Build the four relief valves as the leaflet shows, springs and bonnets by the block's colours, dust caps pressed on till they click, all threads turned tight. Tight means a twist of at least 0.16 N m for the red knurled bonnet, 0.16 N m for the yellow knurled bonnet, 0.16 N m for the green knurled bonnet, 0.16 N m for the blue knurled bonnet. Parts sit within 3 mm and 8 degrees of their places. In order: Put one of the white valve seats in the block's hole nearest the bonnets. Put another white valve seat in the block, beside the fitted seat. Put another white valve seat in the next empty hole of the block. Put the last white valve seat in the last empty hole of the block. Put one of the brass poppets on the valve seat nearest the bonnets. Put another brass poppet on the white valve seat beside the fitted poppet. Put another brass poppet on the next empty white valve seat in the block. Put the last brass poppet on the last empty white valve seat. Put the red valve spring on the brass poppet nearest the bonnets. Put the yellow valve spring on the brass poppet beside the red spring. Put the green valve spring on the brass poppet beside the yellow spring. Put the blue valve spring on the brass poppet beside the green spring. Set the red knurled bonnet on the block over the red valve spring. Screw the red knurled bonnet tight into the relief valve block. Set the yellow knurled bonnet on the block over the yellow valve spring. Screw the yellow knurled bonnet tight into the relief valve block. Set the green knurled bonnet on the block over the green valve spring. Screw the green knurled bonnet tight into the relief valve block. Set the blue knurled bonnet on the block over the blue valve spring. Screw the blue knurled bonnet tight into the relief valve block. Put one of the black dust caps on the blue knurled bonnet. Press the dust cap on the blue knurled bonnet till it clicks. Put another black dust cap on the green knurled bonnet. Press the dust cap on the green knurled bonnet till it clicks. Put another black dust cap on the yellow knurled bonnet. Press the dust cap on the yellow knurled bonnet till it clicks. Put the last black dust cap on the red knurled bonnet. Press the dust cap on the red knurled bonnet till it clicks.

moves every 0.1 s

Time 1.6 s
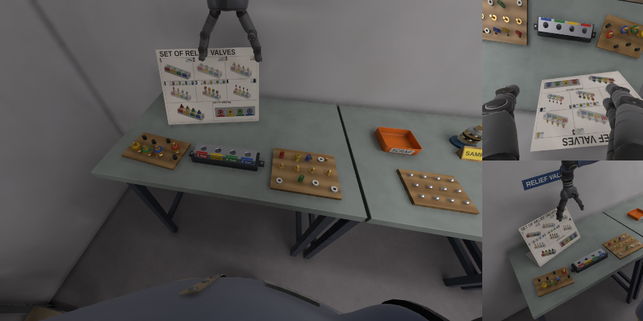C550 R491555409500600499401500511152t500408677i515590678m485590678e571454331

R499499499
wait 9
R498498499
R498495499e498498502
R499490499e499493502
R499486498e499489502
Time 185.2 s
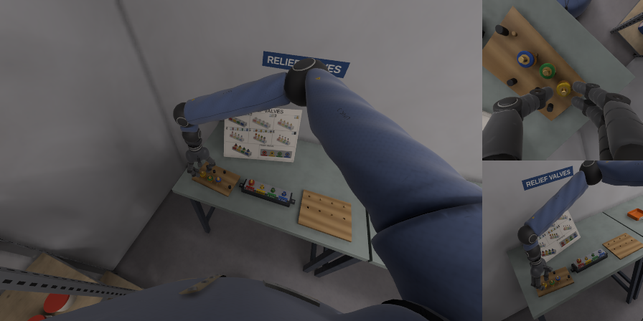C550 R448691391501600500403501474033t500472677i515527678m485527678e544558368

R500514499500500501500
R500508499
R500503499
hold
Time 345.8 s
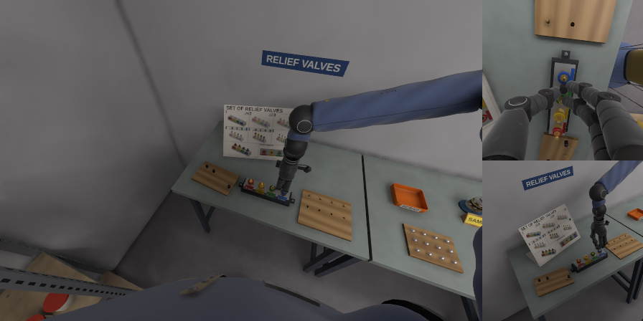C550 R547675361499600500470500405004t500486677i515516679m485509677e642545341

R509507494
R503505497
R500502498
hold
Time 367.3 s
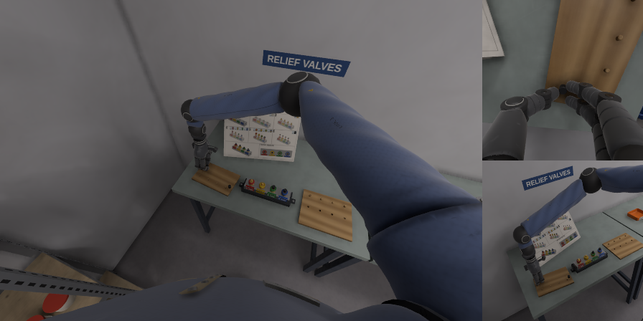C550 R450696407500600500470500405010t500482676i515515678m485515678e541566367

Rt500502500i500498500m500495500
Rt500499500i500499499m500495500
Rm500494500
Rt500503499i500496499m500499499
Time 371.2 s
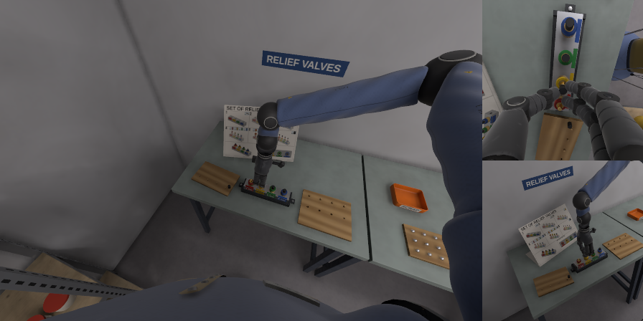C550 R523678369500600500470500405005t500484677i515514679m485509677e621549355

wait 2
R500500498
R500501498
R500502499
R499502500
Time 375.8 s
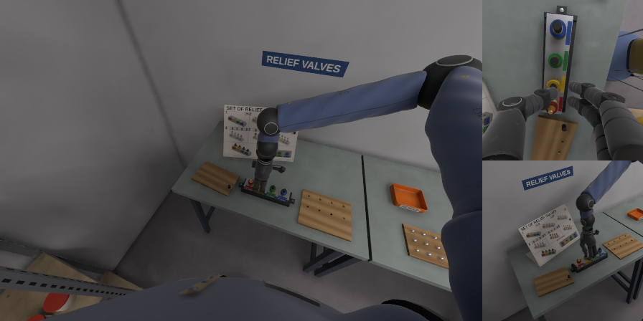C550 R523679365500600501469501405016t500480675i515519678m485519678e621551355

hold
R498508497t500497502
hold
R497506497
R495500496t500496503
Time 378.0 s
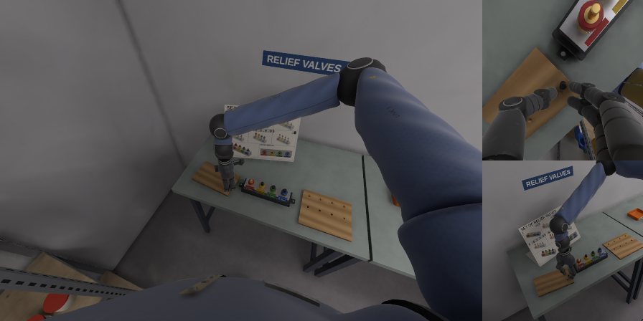C550 R482691373500600500527500404018t500478677i515519678m485519678e579558368

hold
R498505499
R498511498
R498512498
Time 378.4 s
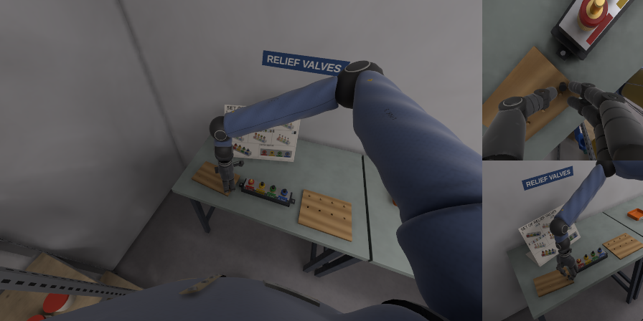C550 R482695372500600500527499404018t500478677i515519678m485519678e578559368

R499509499
R499504499501500500500
hold
hold
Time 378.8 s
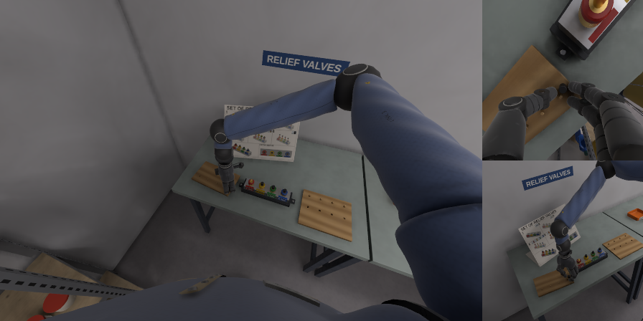C550 R482696372500600500527500404018t500478677i515519678m485519678e578561368

hold
Rt500506499i500495500m500495500
hold
Rt500506500m500495500
Rt500505500i500495500m500495500
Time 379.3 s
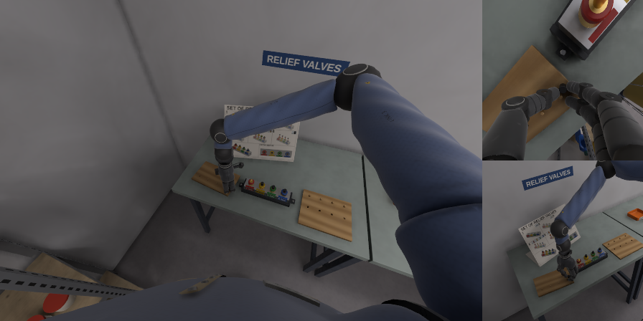C550 R482696372500600500527500404009t500484677i515516678m485515678e578561368

Rt500499500i500499500m500495500
Ri500500499m500495500
Ri500500499m500495500
Rt500503499i500498499m500500499
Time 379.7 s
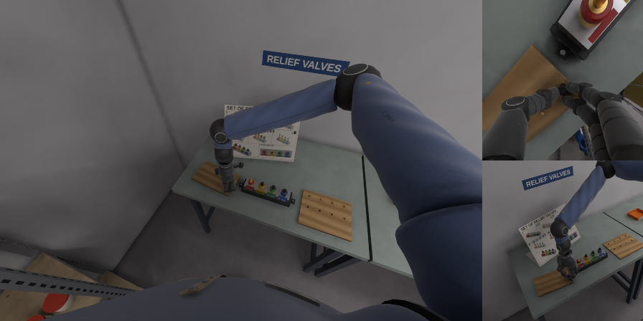C550 R482696372500600500527500404007t500483677i515516678m485510678e578561368

Rt500505499i500496499m500500499
hold
R501495499
R503488499500501500500t500502499
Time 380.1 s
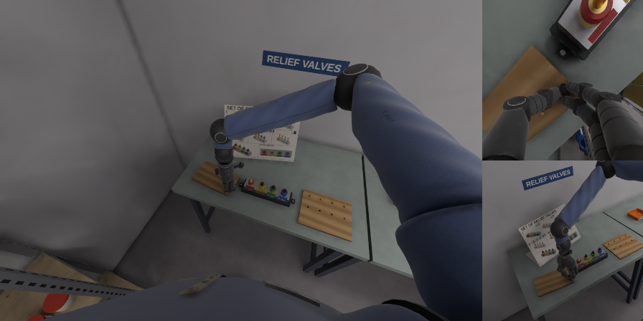C550 R482696372500600500527500404005t500485676i515516678m485509677e579561368

R511480500500505500500
R524473501500511500500
R535470501500517500500
R540469500500520500500
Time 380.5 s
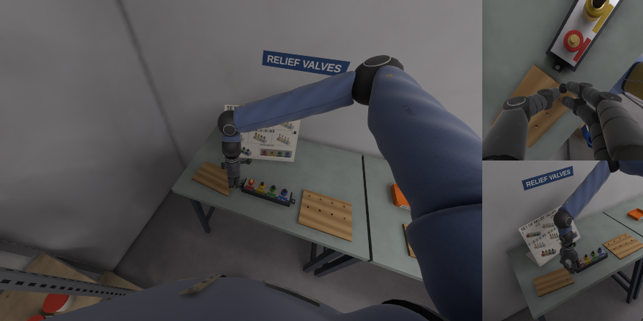C550 R492686373500600501512501401005t500485676i515515678m485509677e590555366

R538472500499519500500e541483489
R533478500499515500500
R525486501500510500500
R518495500500506499500
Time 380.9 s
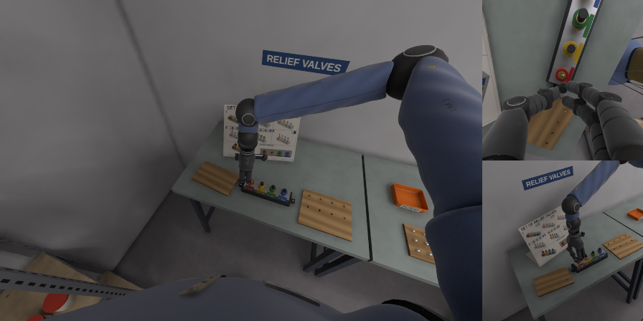C550 R506676374499600501489501401005t500485676i515515678m485509677e605549361

R510501500499503499500
R504503500
R500503500
hold
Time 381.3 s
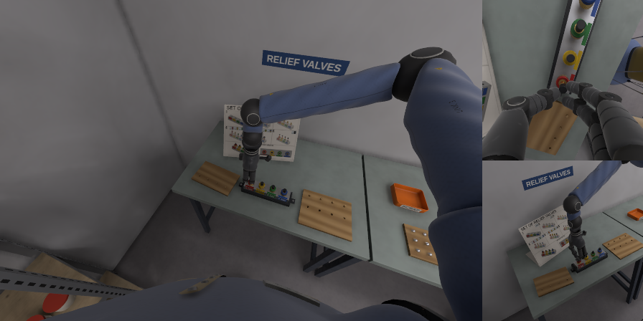C550 R509677374500600500486500401005t500485676i515515678m485509677e608549360

hold
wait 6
R500499499
R500500499
R500501499
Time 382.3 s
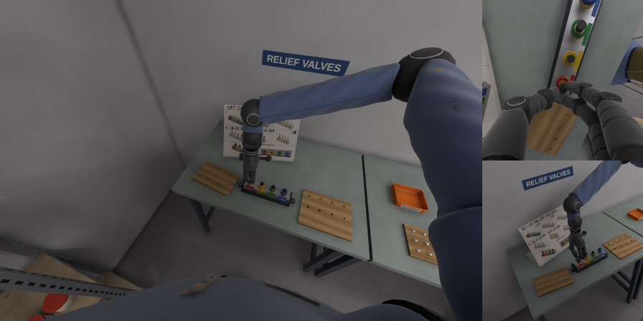C550 R510678374500600500486500401005t500485676i515515678m485509677e608550360

R499502499
R499503499
R499503499
R499504499501500500500
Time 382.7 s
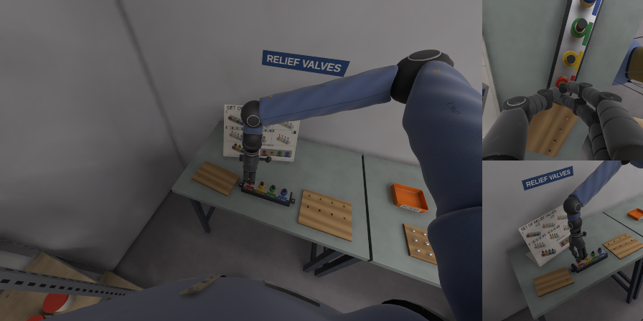C550 R510679374500600500486500401005t500485676i515515678m485509677e608551360

R499504499
R499504499
R499503499
hold
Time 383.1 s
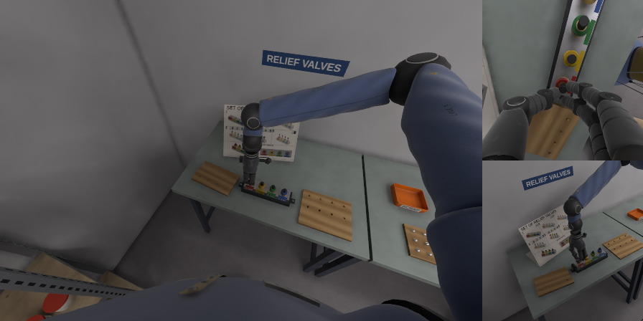C550 R510681374500600500486500401005t500485676i515515678m485509677e608552360

hold
hold
Rt500501500i500498499
R499498499t500501500i500501500
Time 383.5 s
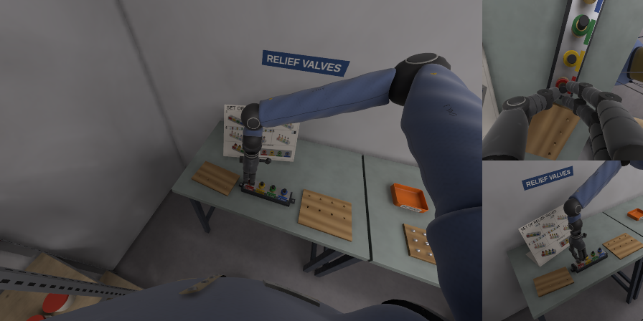C550 R510681374500600501486501401005t500485676i515515678m485509677e608552360

Rt500499500i500502500m500502500
Rt500497500i500503500m500503500
Rt500496500i500504500m500505500
Rt500496500
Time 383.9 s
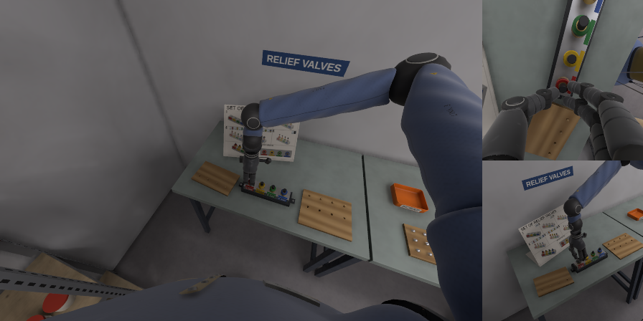C550 R510681374500600500486500401011t500482677i515518678m485512677e608552360

Ri500501500m500507501
hold
Rt500499500
Rm500502500
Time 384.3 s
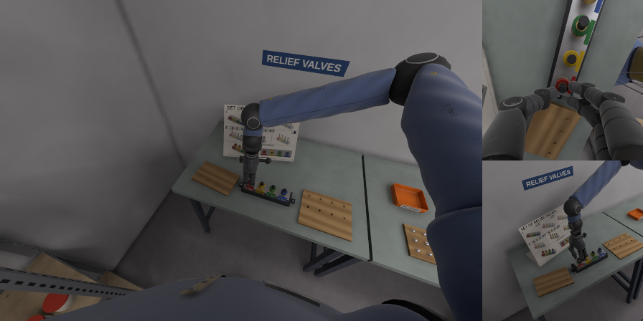C550 R510681374500600500486500401017t500479677i515520678m485518678e608552360

R499497499
R499494499m500501500
R499490499
R499486499
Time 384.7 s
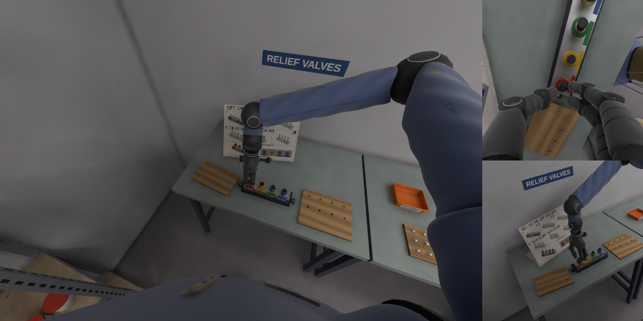C550 R510679374500600500486500401018t500479677i515520678m485519678e608551360

R499487496
R500492491
R501497487e505499499
R501499486
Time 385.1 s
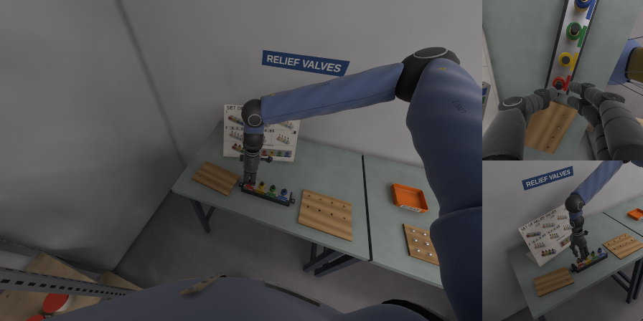C550 R510677371500600501486501401018t500479677i515520678m485519678e609550360

R501502489
R500506493
R499506498
R499506500
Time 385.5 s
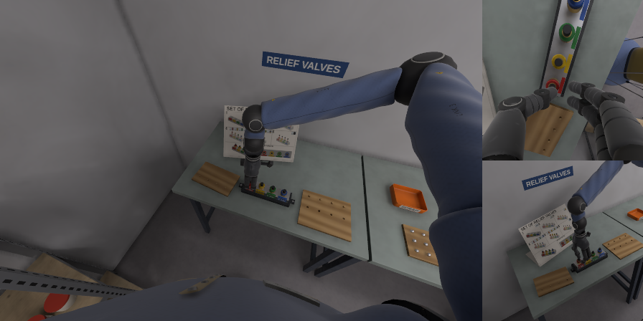C550 R511679368500600501486501401018t500479676i515520678m485519678e610552360

R499506500
R499508498
R499508498
R499508498t500497502
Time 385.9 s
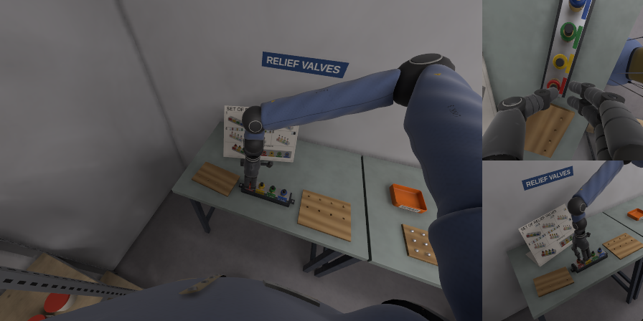C550 R511680369500600502486502401016t500481675i515520678m485519678e610552360

Rt500496503
Rt500495503
Rt500494503
R499509497t500493504
R499511497
R499512497t500492504
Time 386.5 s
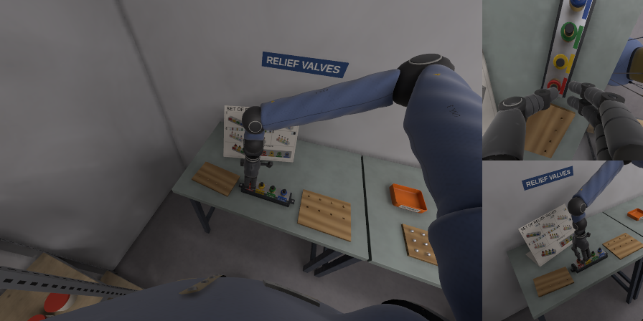C550 R511680369500600503486503401015t500482675i515520678m485519678e609553360

Rt500492504
Rt500491504
Rt500491505
Rt500490505
R499507497t500480505i500509500m500509500
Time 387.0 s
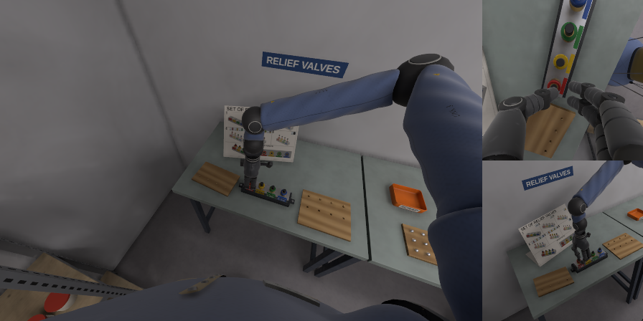C550 R511680369500600503486503401016t500481676i515520678m485520678e609553361

R499498497t500472504i500513500m500514500
R498483496t500470503i500512500m500512500
R497464494t500481500e504473498
R495452489t500504498e501457498
